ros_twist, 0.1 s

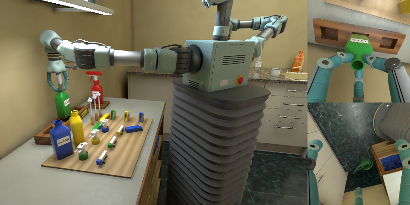R 306 -387 312, 0 0 -100, 0 100 0, 142, tips 0 -82 147, 71 41 147, -71 41 147. L 440 659 212, 0 0 -100, -100 -6 0, 20, tips 0 17 146, 16 -10 146, -15 -9 146. Base. Camera -569 703 494, 80 -48 -36, -51 -86 2

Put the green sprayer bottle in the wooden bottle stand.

right_twist: {linear: {x: 0.000, y: 0.000, z: 0.000}, angular: {x: 0.00, y: 0.00, z: 0.00}}
right_gripper: {position: 0.142}
right_thumb: {thumb_x: 0.000, thumb_y: 0.000, thumb_z: 0.000}
right_index: {index_x: 0.000, index_y: 0.000, index_z: 0.000}
right_middle: {middle_x: 0.000, middle_y: 0.000, middle_z: 0.000}
left_twist: {linear: {x: -0.007, y: 0.007, z: -0.020}, angular: {x: -0.01, y: 0.01, z: -0.08}}
left_gripper: {position: 0.005}
left_thumb: {thumb_x: 0.000, thumb_y: 0.000, thumb_z: 0.000}
left_index: {index_x: 0.000, index_y: 0.000, index_z: 0.000}
left_middle: {middle_x: 0.000, middle_y: 0.000, middle_z: 0.000}
cmd_vel: {linear: {x: 0.000, y: 0.000}, angular: {z: 0.00}}
